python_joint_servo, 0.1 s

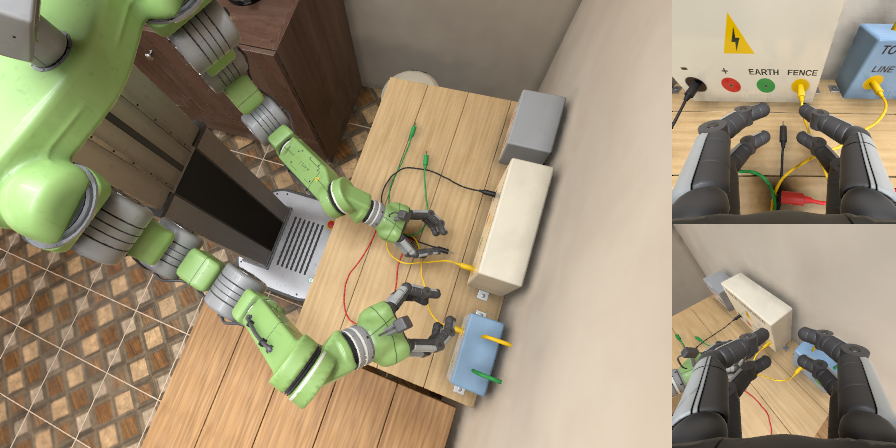R joints 13 6 63 67 84 -119 94, 641 -147 1152, 58 58 -58, 71 -71 0, 31, tips 18 -24 147, 18 24 146, -18 24 146, -18 -24 146. L joints -29 -25 52 76 -19 -57 143, 600 26 922, 88 -1 -47, -2 -100 0, 32, tips 18 24 146, 18 -24 146, -18 -24 147, -18 24 147. Torso joints 712. Base. Camera 629 -198 1847, -28 20 -94, 92 34 -20
right.servo_j([0.223, 0.099, 1.103, 1.170, 1.471, -2.070, 1.636])
right.gripper.move(0.031)
right.move_thumb(0.018, -0.024, 0.147)
right.move_index(0.018, 0.024, 0.146)
right.move_middle(-0.018, 0.024, 0.146)
right.move_ring(-0.018, -0.024, 0.146)
left.servo_j([-0.515, -0.444, 0.908, 1.323, -0.325, -1.001, 2.501])
left.gripper.move(0.032)
left.move_thumb(0.018, 0.024, 0.146)
left.move_index(0.018, -0.024, 0.146)
left.move_middle(-0.018, -0.024, 0.147)
left.move_ring(-0.018, 0.024, 0.147)
torso.move(0.712)
base.move(0.000, 0.000, 0.000)

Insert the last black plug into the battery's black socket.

right.gripper.move(0.032)
left.servo_j([-0.516, -0.443, 0.906, 1.322, -0.328, -1.000, 2.503])
left.gripper.move(0.030)
left.move_thumb(0.018, 0.022, 0.146)
left.move_index(0.018, -0.022, 0.146)
left.move_middle(-0.018, -0.021, 0.147)
left.move_ring(-0.018, 0.021, 0.147)
